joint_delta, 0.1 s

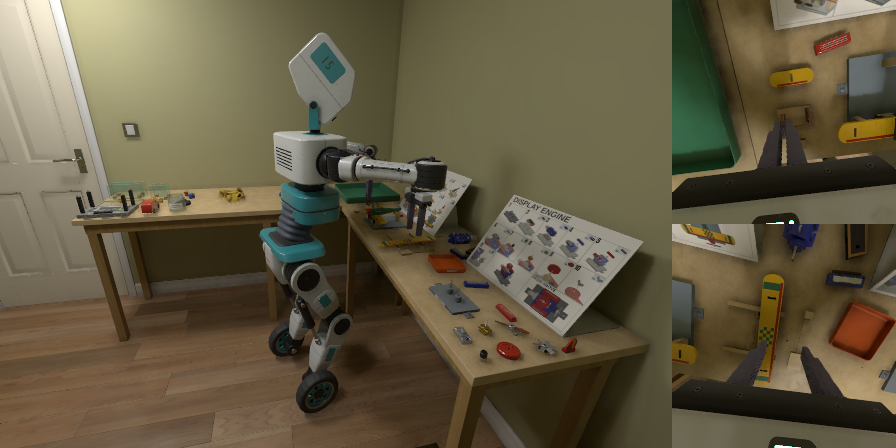R joints 96 68 -101 122 -91 84 -114, 378 -292 86, 0 0 -100, -22 -97 0, 64. L joints 91 40 -97 91 -89 83 -147, 505 209 74, 0 0 -100, -30 -96 0, 8. Torso joints 340. Base. Camera -490 -1144 563, 47 81 -36, 87 -50 2

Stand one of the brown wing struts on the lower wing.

R500500500499500499499500 L541486507520533533531493
